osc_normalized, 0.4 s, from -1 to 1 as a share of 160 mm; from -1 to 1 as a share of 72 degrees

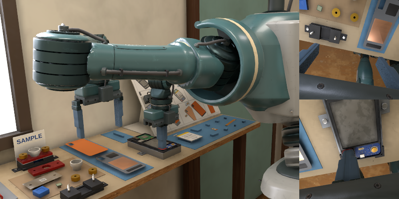R 333 96 39, 0 1 -100, -1 -100 -1, 0. L 334 322 154, 0 0 -100, 0 -100 0, 110. Base. Camera -340 779 415, 71 -67 -23, -69 -72 -4

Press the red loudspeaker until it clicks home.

[0.001, 0.001, -0.078, 0.000, 0.000, 0.000, 1.00, 0.000, 0.000, 0.000, 0.000, 0.000, 0.000, -1.00, 0.000, 0.000, 0.000]
